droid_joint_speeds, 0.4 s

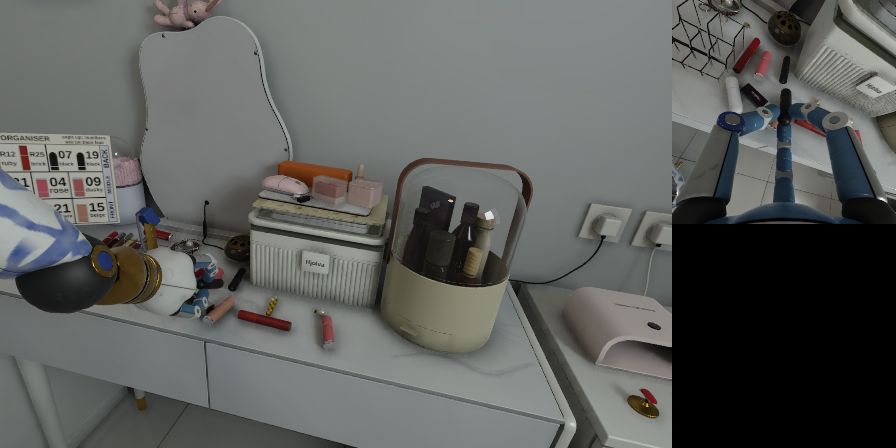R joints 66 50 36 119 75 29 -59, 540 -101 90, 64 52 -56, 59 -80 -6, 13, tips 0 -14 147, 13 7 147, -13 8 147. Torso joints 502. Base. Camera 370 -594 419, 63 67 -39, 75 -65 9

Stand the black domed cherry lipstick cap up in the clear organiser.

[-1.64, -0.89, -0.93, -0.13, -1.39, -0.09, 2.77, 1.00, 0.000, 0.000, 0.000, 0.000, 0.000, 0.000, 0.000, 0.000, 0.000, 0.000, 0.000, 0.000, 0.000]
